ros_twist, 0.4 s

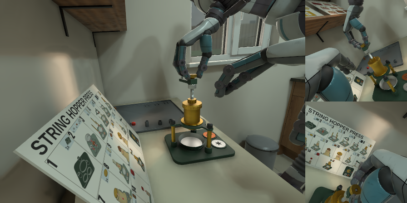R 593 -29 287, 0 1 -100, 100 -7 0, 19, tips 21 39 153, 33 79 154, 9 78 154. L 536 192 234, 26 -36 -90, -51 73 -44, 119, tips 21 14 152, 30 -130 154, 6 -130 154. Base. Camera 742 435 344, -1 -95 -30, -100 4 -7

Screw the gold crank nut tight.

right_twist: {linear: {x: 0.000, y: 0.002, z: 0.000}, angular: {x: 0.02, y: -0.01, z: -1.52}}
right_gripper: {position: 0.005}
right_thumb: {thumb_x: 0.000, thumb_y: 0.000, thumb_z: 0.000}
right_index: {index_x: 0.000, index_y: 0.000, index_z: 0.000}
right_middle: {middle_x: 0.000, middle_y: 0.000, middle_z: 0.000}
left_twist: {linear: {x: 0.000, y: 0.000, z: 0.000}, angular: {x: 0.00, y: 0.00, z: 0.00}}
left_gripper: {position: 0.119}
left_thumb: {thumb_x: 0.000, thumb_y: 0.000, thumb_z: 0.000}
left_index: {index_x: 0.000, index_y: 0.000, index_z: 0.000}
left_middle: {middle_x: 0.000, middle_y: 0.000, middle_z: 0.000}
cmd_vel: {linear: {x: 0.000, y: 0.000}, angular: {z: 0.000}}
